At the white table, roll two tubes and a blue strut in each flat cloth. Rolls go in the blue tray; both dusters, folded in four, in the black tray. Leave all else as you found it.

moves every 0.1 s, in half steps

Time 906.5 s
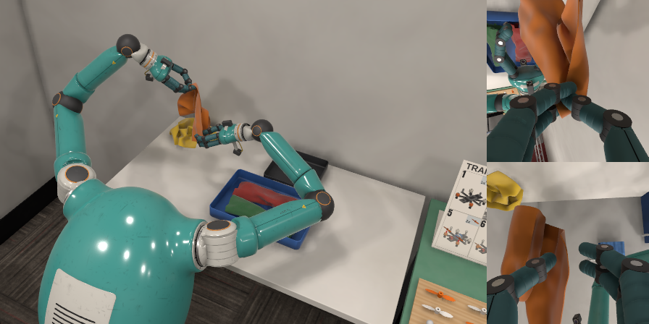C539 R480738573418541540456500410025t500478646i512520647m488520647e568740492 L470700587579562505520467592000t500501644i512501645m488497647e369715578

R485510508
R488508505
R493504504
R498502501
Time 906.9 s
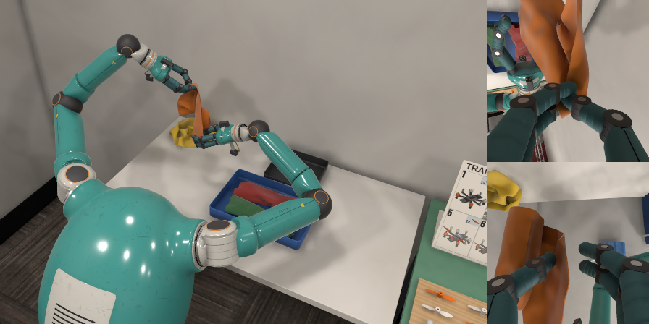C539 R477740574418541540456500410025t500478646i512520647m488520647e567740494 L470700587579562505520467592000t500501644i512501645m488497647e369715578

hold
hold
R502502501t500506500i500495500m500494500
R504506501
R504504501t500506500i500495500
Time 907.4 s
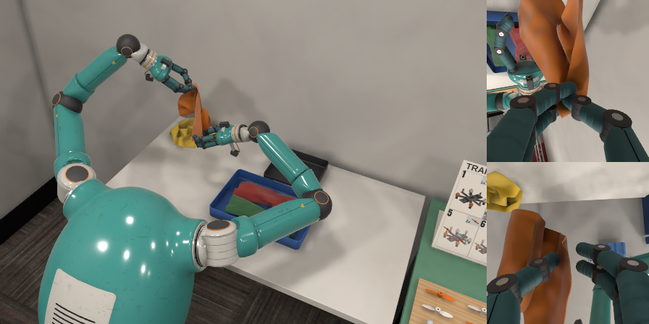C539 R478741574418541540456500410016t500483646i512517647m488516647e567741493 L470700587579562505520467592000t500501644i512501645m488497647e369715578

Rt500506500i500494500m500494500
Rt500506500i500494500m500494500
Rt500506500i500494500m500494500
Rt500506500i500494500m500494500
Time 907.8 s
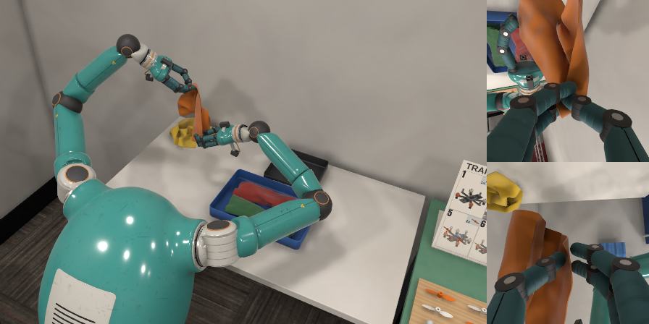C539 R478741574418541540456500410003t500490646i512510647m488510647e567741493 L470700587579562505520467592000t500501644i512501645m488497647e369715578

Rt500506500i500494500m500494500
Rt500506500i500494500m500494500
Rt500506499i500494499m500494499
Rt500506499i500493499m500493499
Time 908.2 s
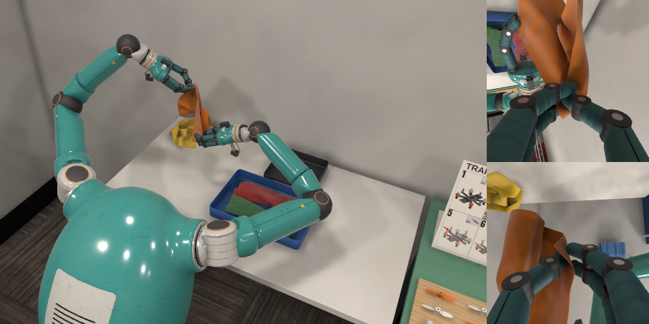C539 R478741574418541540456500410000t500493647i512506648m488506648e567741493 L470700587579562505520467592000t500501644i512501645m488497647e369715578

Rt500513494i500490496m500489496
Rt500523487i500483491m500482491
Rt500530481i500477487m500476486
hold
